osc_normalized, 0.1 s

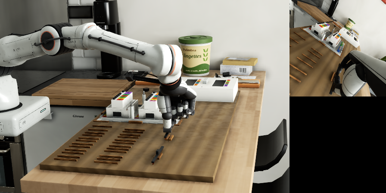R 748 -133 45, 0 1 -100, 3 100 1, 1, tips 25 50 153, 26 82 155, 9 62 91, -14 59 81, -31 59 73. Base. Camera 1034 -1577 544, -24 94 -25, 97 24 -4

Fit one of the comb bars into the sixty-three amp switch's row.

[-0.033, 0.043, 0.062, 0.000, 0.000, 0.000, 1.00, 0.000, 0.000, 0.000, 0.001, -0.007, 0.000, 0.000, 0.006, -0.003, -0.003, 0.008, -0.004, 0.000, 0.000, 0.000, 0.000, 0.000, 0.000]
